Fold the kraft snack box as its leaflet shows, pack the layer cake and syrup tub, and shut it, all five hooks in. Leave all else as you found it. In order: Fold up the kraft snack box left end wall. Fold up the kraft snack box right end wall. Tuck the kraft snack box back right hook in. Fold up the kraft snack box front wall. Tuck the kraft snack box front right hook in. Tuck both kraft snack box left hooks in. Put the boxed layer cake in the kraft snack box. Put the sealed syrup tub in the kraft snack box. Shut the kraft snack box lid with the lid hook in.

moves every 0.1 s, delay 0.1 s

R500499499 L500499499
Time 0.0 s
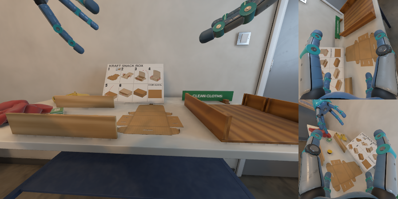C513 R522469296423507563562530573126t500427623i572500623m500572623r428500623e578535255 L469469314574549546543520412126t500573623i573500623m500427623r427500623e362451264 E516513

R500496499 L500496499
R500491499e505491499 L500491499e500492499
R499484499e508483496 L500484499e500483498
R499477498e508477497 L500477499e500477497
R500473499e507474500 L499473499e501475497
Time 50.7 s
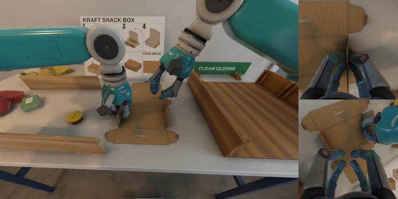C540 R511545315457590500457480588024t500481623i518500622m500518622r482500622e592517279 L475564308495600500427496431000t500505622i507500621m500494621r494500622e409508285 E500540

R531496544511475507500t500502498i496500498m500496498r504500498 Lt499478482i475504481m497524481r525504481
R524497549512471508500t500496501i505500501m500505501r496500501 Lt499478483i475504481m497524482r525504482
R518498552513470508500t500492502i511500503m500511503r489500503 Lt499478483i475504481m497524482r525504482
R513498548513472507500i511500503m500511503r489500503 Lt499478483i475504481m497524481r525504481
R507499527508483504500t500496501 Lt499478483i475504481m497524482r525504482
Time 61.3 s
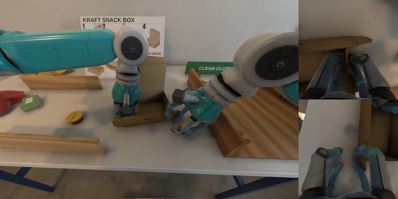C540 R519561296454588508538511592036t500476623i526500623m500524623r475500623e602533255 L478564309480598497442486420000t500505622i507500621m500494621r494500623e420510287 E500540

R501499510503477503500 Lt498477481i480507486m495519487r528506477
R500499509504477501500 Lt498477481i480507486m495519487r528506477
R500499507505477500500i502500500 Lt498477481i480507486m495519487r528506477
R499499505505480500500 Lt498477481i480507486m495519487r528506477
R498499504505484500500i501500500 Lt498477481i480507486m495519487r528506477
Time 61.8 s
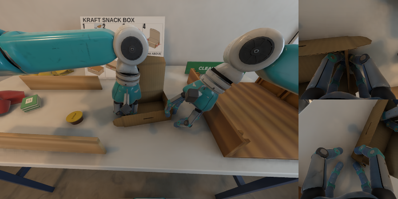C540 R519561300451587495498504600036t500476623i526500623m500524623r475500623e604526263 L478564309480598497442486419000t500505622i507500621m500494621r494500623e420510287 E500540

R498499502504489500500 Lt498477481i480507486m495519487r528506477
R497499501502493501500i499500500 Lt498477482i480507487m495519488r528506477
R496499500501495501500i498500500m500503501 Lt498477482i480507487m495519488r528506477
R497498500502496500500t500498500i500500499m500506501r498500500 L498505499500500499500t498477482i480507487m495519488r528506477
R502498497505492500500i501500500m500507502 L497505498501500495500t498477482i480507487m495519488r528506477
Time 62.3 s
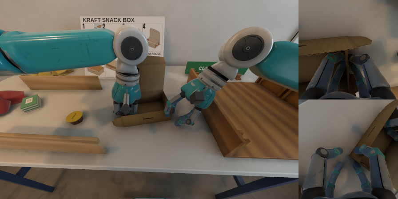C540 R519561300452587492484500599034t500475623i526500623m500522622r475500623e604525265 L478564309481598497442486419000t500505622i507500621m500494621r494500623e420510286 E500540

R506494496506490499500t500495500i504500500m500511502r495500500 L497505498501500491500t498477482i480507487m495519488r528507477e483503495
R506482499503496496500t500495500i505500500m500511501r495500500 L496505498501500490500t498477482i480507487m495519488r528507477
R504474503500502494500i504500500m500504500 L497505498502500491500t498477481i480507486m495519487r528507477
R501482503i502500500 L497505498501500494500t498477482i480507486m495519487r528507477
R500493501m500498500 Lt498477482i480507486m495519487r528507478
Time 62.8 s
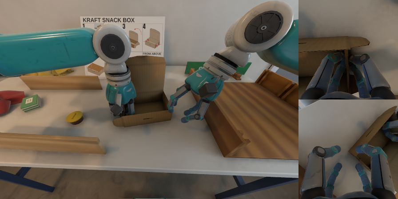C540 R522553301457590494478496597050t500470623i531500623m500533624r470500623e605520269 L477564309497600499441498419000t500505622i507500621m500494621r494500622e411512284 E500540

Lt498477482i479507486m495519487r528507478
Lt498477482i479507486m495519487r528507478
R498498501500499499500t500504500i496500500m500495500r504500500 L499504498t499483488i485504490m498514491r521504485
R493497503502493496500t500504499i495500499m500494498r505500499 L498501498501498498500t500495497i495502498m499504498r507502497
R487496506504487493500t500503500i497500500m500496500r504500500 L497499498501496495500t500501500i501500500m500499500r499500500
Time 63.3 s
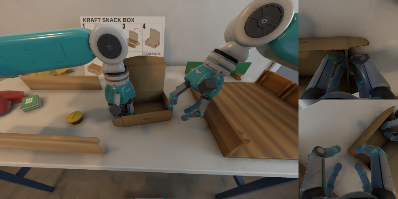C540 R520553301460591493473496596043t500472623i528500623m500528623r472500623e603519271 L477564308499600500442499419000t500506622i507500621m500493621r494500623e410512283 E500540

R484495506505484492500t500503499i496500499m500495498r504500499 L497496499t500502500i502500500m500498500r498500500
R484495506505484492500t500506498i492500497m500491497r508500497 L498493499t500503499i503500499m500497499r497500499
R485495506505484492500t500502499i497500499m500497499r503500499 L500486499t500504499i504500499m500496499r496500499
R485495506505484492500t500498501i502500501m500503501r498500501 L500479498t500515500i516500501m500485501r484500500
R485495506505484492500 L499475496501500498500t500523501i524500502m500476502r475500500
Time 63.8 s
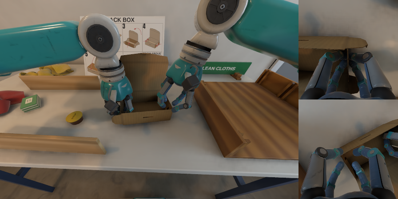C540 R513551305476597492445494583034t500476622i523500621m500523621r477500622e591512283 L477559308502600500444501417012t500513622i513500621m500487621r488500622e408511283 E500540

R485495506506484492500 L498476493501499495500t500527501i529500502m500471502r471500501
R484495505506484492500m500502501 L492479491501498492500t500528501i530500501m500470501r471500501
R484495505505484492500 L485483490501497490500t500527500i529500500m500471500r472500500
R485496506505485492500 L482489492501492489500t500527500i529500500m500471500r472500500
R486498506505486493500 L484494495500487489500i519500499m500481499
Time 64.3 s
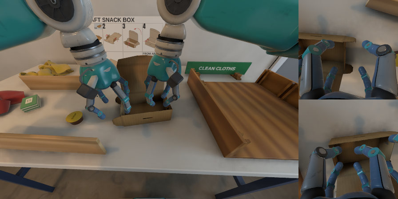C540 R505550309493600497422496562041t500473623i526500623m500527623r474500623e577504291 L472549304517598503450511414095t500554624i555500624m500446624r447500624e396510278 E500540

R492509506503492495500 L490497498498484492500i510500499m500489499r488500499
R497520505 L496499500496484494500
R500527503 L499500501496485495500
R500528501 L499499501496485496500
R500524499 L499499501496484496500
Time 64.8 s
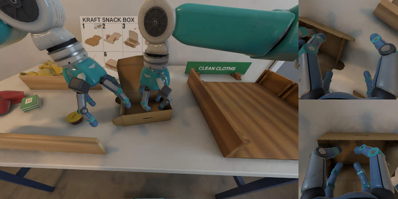C540 R503561312498600499417498556041t500473623i526500623m500527623r474500623e572507290 L469548304528596504479510403116t500564623i564500623m500435623r435500623e391514272 E500540

R500518499 L499500501496484495500
R500513499 L499500501496485495500
R500507499 L500500501496485496500
R500508499 L501501503496485496500
Rt500500501r499500501 L502503504496486496500
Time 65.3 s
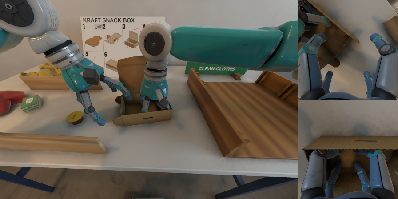C540 R502565312498600500417498556040t500473622i526500623m500527623r474500622e571509289 L469549306535594506509503400116t500565623i565500623m500435623r435500623e390518268 E500540

L504505505497490497500
Rt500502500i496500499m500495499r503500500 L505506507499495498500
Rt500505499i491500497m500490497r508500498 L504504505500498499500
Rt500508497i486500495m500486495r513500496
Ri489500496 L500499500
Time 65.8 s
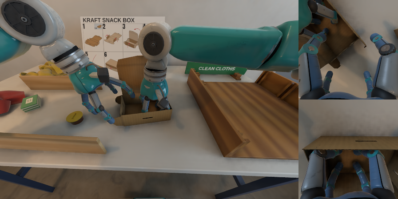C540 R503566312499600499417499556031t500475621i519500621m500519621r479500621e571509289 L471552308537593507519500402116t500565623i565500623m500435623r435500623e392521267 E500540

Rt500506499i496500499m500496498r506500498
Rt500494504i511500504m500511504r490500504
Rt500491505r486500505
Rt500489506i511500504r484500505 L499504502500501500500
R501505499t500488505i510500503m500509503r484500504 L499508504
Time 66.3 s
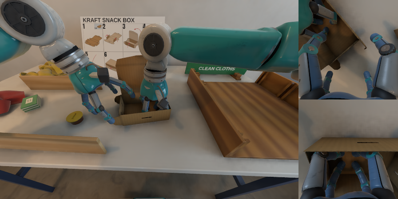C540 R502566312498600500417498556029t500480621i521500621m500522622r480500621e571509289 L470552308537593507519500402116t500565623i565500623m500435623r435500623e392521267 E500540

Rt500487505i509500503m500508503r485500504
Rt500486504i508500502m500507502r486500503
Rt500486504i508500502m500507501r487500503
R500499500500500500500t500486504m500506501r488500503 L500499500
Rt500486504
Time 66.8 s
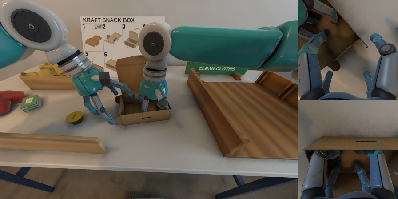C540 R502565312498600500417498556044t500472624i530500624m500529624r469500624e571509289 L470554309537593507518500402116t500565623i565500623m500435623r435500623e392521266 E500540

R501501500t500490502i501500500m500499500r494500502
Ri496500499m500497499r501500500
Rt500495501m500496499r503500500
R503504498t500497500r504500499 L501502501t500496500i498500500m500502500r503500500
R504508497499500501500t500499501r505500500 L502510502500501500500t500495501i493500502m500507502r507500502
R505511496t500499500r506500499 L503514502t500498500i498500500m500502500r502500500
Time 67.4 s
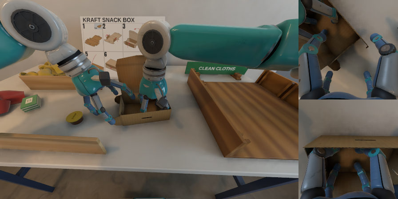C540 R502565312498600500417498556046t500468624i528500623m500527623r467500624e571509289 L471555309537593507518500402113t500563623i564500623m500436623r436500623e393522266 E500540

R504512496t500500501i499500500r507500499 L502509502t500497500i495500500m500505500r505500500
Rr508500499 L501504501t500491499i491500499m500509499r509500499
R503511497t500499501r508500499 Li490500500m500510500r510500500
Rt500499501r507500500 L501501500t500492500i489500500m500511500r511500500
Rr507500500 L501501501t500494500i495500500m500499500r505500500
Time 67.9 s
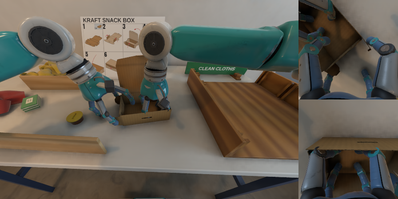C540 R503565312498600500417498556042t500472623i527500623m500527623r471500623e572509289 L471559310537593507518500402094t500553623i553500623m500446623r447500623e393523266 E500540

Rt500499501r506500500 Lt500507500i491500500r509500500
L501500500t500504500i497500500m500504500r503500500
Rr506500500 L502499501t500499501i493500500m500512500r507500500
Rt500500501r507500500 L503499501t500487500i486500498m500522498r514500498
L503499501m500518498
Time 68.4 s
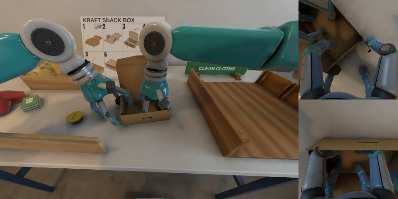C540 R503565312498600500417498556042t500472623i527500623m500527623r473500623e572509289 L472559310537593507518500402089t500554624i544500623m500452623r456500623e394523266 E500540

L503499500t500487499i486500498m500516498r514500498
L503499501t500489498i489500498m500512498r511500498
Rt500500501 L503499501t500488498i490500498m500512498r510500498
Rr504500500 L502499501t500491499i495500499m500507499r505500499
Rr503500500 L503499501i501500501m500501501r499500501
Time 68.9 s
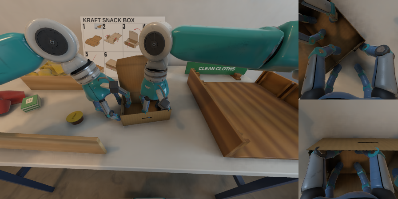C540 R503565311498600500417499556041t500473623i527500623m500527623r475500623e572509289 L473559310537593507518500402051t500536622i526500620m500472621r474500620e395523267 E500540

Rr502500500 Li506500502m500497501r494500502
Rt500500501 Lt500500501i507500502m500495502r493500502
Rr501500500 Lt500501500i506500501m500494501r494500501
Lt500502501i505500501r495500501
Rt500501501r501500500 Lm500493502
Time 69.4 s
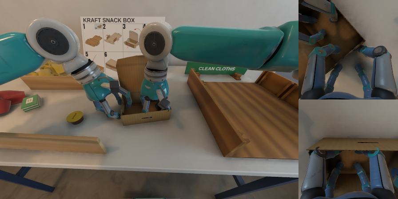C540 R503565312498600500417499556041t500473623i527500623m500527623r476500623e572509289 L473559310537593506518500402049t500533622i532500622m500471621r468500622e395523267 E500540

R500506499499501502500r499500500 L501497501t500503501i503500501r497500501
R498495502499502503500 L497492502500501500500t500504500i504500500m500493501r496500500
R497480502500502504500 L493483502t500506500i506500500m500492500r494500500
R498462498r498500500 L490472500t500507500i508500500m500491500r492500500
R509455494501501504500t500507499i495500500m500495500r504500500 L482470499504500503500
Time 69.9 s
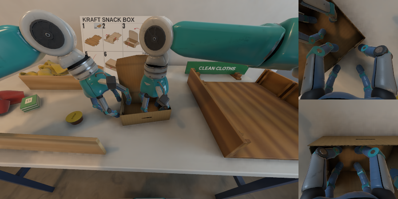C540 R502560312496600499418497558040t500474624i527500623m500527623r475500623e573506290 L471554310537593506517500401062t500538623i537500623m500463623r463500623e393520268 E500540

R532461496502503510500 L462482502513499512500t500512500i513500500m500487500r487500500
R551470499502504515500i495500500 L447495505520498519500t500511500i512500500m500488500r488500500
R561472499503504518500t500501500i498500500r501500500 L442499505521499521500t500509500
R561471498503503518500t500504499i494500498m500495498r505500498 L440499506517500519500
R559472498503503517500t500501500i498500500m500499500r501500500 L437500507509503515500
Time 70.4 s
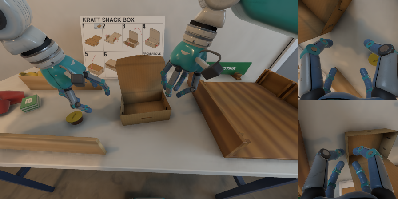C540 R524541311472596504425476562029t500480623i522500623m500522623r478500623e607505280 L446548313511594533514531406089t500552623i551500623m500449623r449500623e376511261 E500540

R548477499502503514500t500502499i496500499m500497499r503500499 L436500508503505512500
R525488499501502508500t500498501i500500501m500499501r500500501 L435500508500505511500
R506496499 L436500508497505509500
Rm500500501 L437500509491506507500
L439499510485506505500
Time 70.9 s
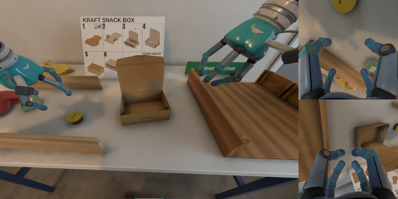C540 R539533310457590507433462563026t500480623i519500623m500520623r480500623e621503269 L411549318494594534498534406091t500552623i552500623m500448623r448500623e361495249 E500540

L440498510481506504500
L449498508483505502500
L472498504491503501500
hold
hold
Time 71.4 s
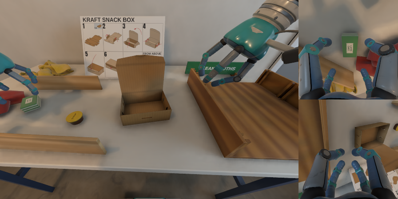C540 R539533310457590507432462563027t500480624i520500623m500520623r480500623e621503269 L387548321492599511488510401091t500552623i552500623m500448623r448500623e360488250 E500540

hold
hold
L497514500500498500500
L495528501500497501500
L496532501
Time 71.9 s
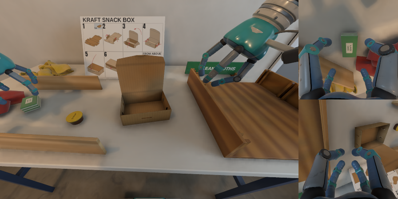C540 R539533310457590507432462563027t500480624i520500623m500520623r480500623e621503269 L386553321491599510490509401091t500552623i552500623m500448623r448500623e360492251 E500540

L499527501t500497500i496500500m500504500r504500500e505511502
L500519499t500494500i494500500m500507500r506500500
L500511499t500497500i497500500m500503500r503500500
Lt500496500i494500500m500506500r506500500
Lt500492500i488500501m500511500r511500500
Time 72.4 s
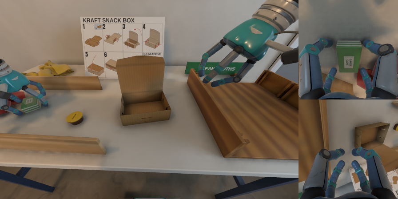C540 R539533310457590507432462563027t500480624i520500623m500520623r480500623e621504269 L386563322491599511491510401083t500548623i549500622m500452623r452500623e362495251 E500540

L499505499t500487499i481500499m500518498r518500498
Lt500485498i479500498m500518497r518500497
Lt500486498i478500497m500516497r516500497
Lt500489498i486500498m500517496r516500496
hold
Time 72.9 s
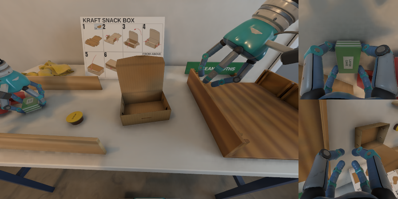C540 R539533310457590507432462563027t500480624i520500623m500520623r480500623e621504269 L386563322491599510491510401061t500537622i537500622m500463622r463500622e362496252 E500540

hold
L498496499m499516496
L498486499
L499469500m499516497
L504459498502500500500m498516496
L525470490509504501500i487499497m498516496r516499496
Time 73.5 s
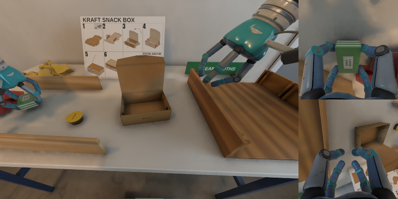C540 R539533310457590507432463563027t500480624i520500623m500520623r480500623e621503269 L386555322491599511491510401061t500537622i537500622m500463622r463500622e360490250 E500540

L546486482517508502500i487499497m498517496r516499496
L555494478518509501500i487499497m498517496r515499496
L557494478514509499500i487499497m497517496r515499496
L559495478508509497500i487499497m497516496r515499496
L560495478503508496500i487499497m497516496r515499496
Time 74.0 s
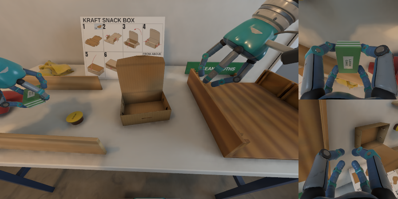C540 R539533310457590507432463563027t500480624i520500623m500520623r480500623e621503269 L411549313493593537477534409061t500537622i537500622m500463622r463500622e360495248 E500540

L559494479500508496500i487498497m497516496r515498496
L558494479499509496500i487498497m497516496r515498496
L557495481499509496500i487498497m496516496r516498496e528522527
L557495484499509496500i488498497m496516496r516498496e534521530
L558494492496508499500i488498497m496516496r516498496e545519538
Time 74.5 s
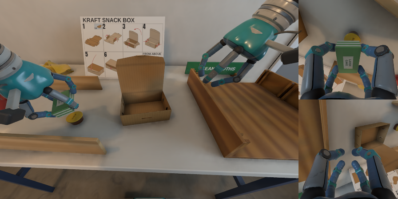C540 R539533310457590507432463563027t500480624i520500623m500520623r480500623e621503269 L444546302506593537465537414061t500537622i537500622m500463622r463500622e375508261 E500540

L559494499493507503500i488498497m496516496r516498496e557513545
L561494507490507506500i488498498m496516496r516498497e565495553
L563495513489506508500i488498498m496516496r516498497e568474556
L563494517489506509500i488498498m496516496r515498497e570467547
L561494517490506508500i488498497m496516496r516498496e569468534
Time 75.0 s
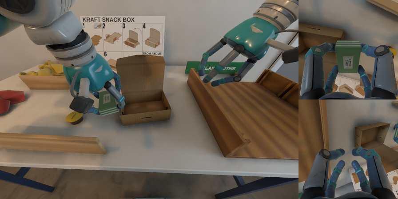C540 R539533310457590507432463564027t500480624i520500623m500520623r480500623e621503269 L477544305501598521452519414061t500537622i537500623m500463622r463500623e410502288 E500540

L557494515494507504500i488498497m495516496r516498496e562477520
L550495513498507501500t500491499i489498498m495516496r516498496
L530496508i489498498m495516496r516498496
Li489498498m495516496r516498496
Li489497498m495516496r516497496
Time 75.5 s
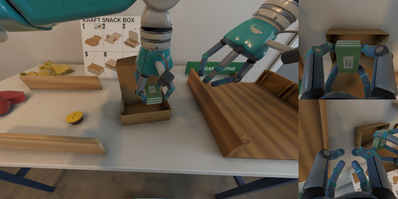C540 R539533310457590507432462563027t500480624i520500623m500520623r480500623e621503269 L501543312497599513443509418061t500537623i537500623m500463622r463500623e432495294 E500540

Li489497498m495516496r516497496
Li489497498m495516496r516497496
Li489497498m495516496r516497496
L500498499i489497498m495516496r516497496
Li490497498m494516496r516497496
Li490497498m494516496r516497496
Li490497498m494515496r516497496
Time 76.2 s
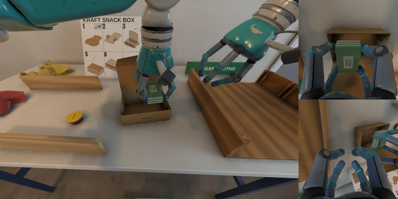C540 R539533310457590507432462563027t500480624i520500623m500520623r480500623e621503269 L501542312497599513443509418061t500537623i537500623m500463622r463500623e431496294 E500540

Li490497498m494515496r516497496
Li490497498m494516496r516497496
L500503502500501500500i490497498m494516496r516497496
L499512508i490497498m494516496r516497496
L499521510501501500500i490497498m494515496r516497496
L499528507i490497498m494515496r516497496
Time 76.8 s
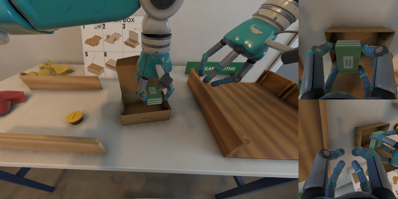C540 R539533310457590507432463563027t500480624i520500623m500520623r480500623e621503269 L501548315497599514442510419061t500537623i537500623m500463622r463500623e432497293 E500540

L500530503t499492498i490496498m494515496r516497496
L500528501i490496498m494516496r516497496
L500522499i490496498m494516496r516496496
L500515499i491496498m494516496r516496496
L500509499i491496498m494515496r515496496
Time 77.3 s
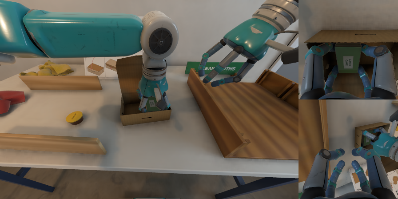C540 R539533310457590507432463563027t500480624i520500623m500520623r480500623e621503269 L501562316497599514442510419061t500537623i537500623m500463622r463500623e432504290 E500540

Li491496498m494515496r515496496
Lt500496499i495498499m497508498r508498498
Lt500500501i500500501m500501500r501500500
L500499499t500502500i502500500m500499500r499500500
Lt500503500i503500500m500498500r497500500
Lt500504500i504500500m500497500r497500500
Li504500500m500497500r497500500
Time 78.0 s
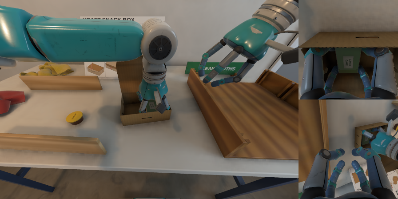C540 R539533310457590507432462563027t500480624i520500623m500520623r480500623e621503269 L501563316498599514442510419066t500540623i539500623m500461623r461500623e432504290 E500540

Lt500503500i504500500m500497500r497500500
Lt500503500i504500500r498500500
Lt500503500i504500500m500499500r499500500
Lt500503500
hold
Li503500501
hold
Lt500501500
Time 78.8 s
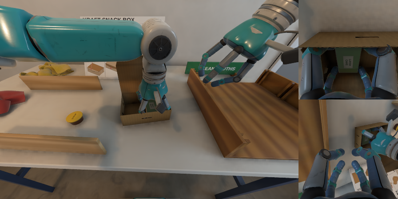C540 R539533310457590507432462563027t500480624i520500623m500520623r480500623e621503269 L501563316498599514442510419073t500544623i542500623m500458623r458500623e432504290 E500540

Lt500499500
L500494499
L500484499
L500472500i501500500
L500463499i499500500r499500500
L501461494m500499500
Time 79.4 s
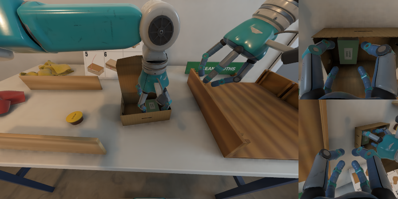C540 R539533310457590507432462563027t500480624i520500623m500520623r480500623e621503269 L501552315498599514442510419072t500543623i545500623m500458623r458500623e432500292 E500540

L502463489e500483507
L489471487503497495500i498500500
L467480488509492487500m500500501
L449488489512488482500i499500500
L442491489511486484500
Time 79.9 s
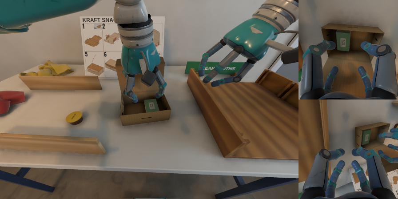C540 R539533310457590507432462563027t500480624i520500623m500520623r480500623e621503269 L489539310512596526454528416073t500543623i543500623m500457623r457500623e412499290 E500540

L442493489508485490500
L440497490504484495500
L439503490498483500500
L442509491492482505500
L446515492486482509500
